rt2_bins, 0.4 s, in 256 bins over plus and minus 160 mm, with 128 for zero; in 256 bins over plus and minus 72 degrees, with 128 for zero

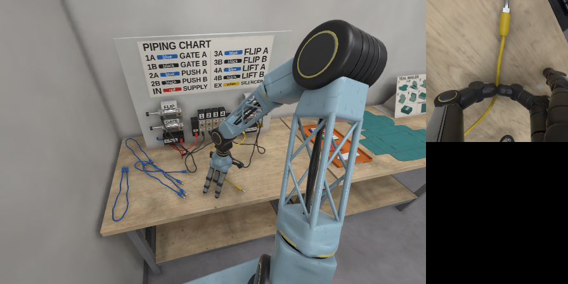R 575 -24 14, -2 2 -100, -69 72 2, 0, tips 0 -11 157, 30 96 175, 0 7 158, -30 106 172. Base. Head -16 40. Camera 22 179 749, 74 -21 -64, -28 -96 0

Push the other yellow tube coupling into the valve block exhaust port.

0 130 132 124 128 128 132 255 128 118 132 128 136 124 128 141 135 128 133 124 128 128 128 128 128
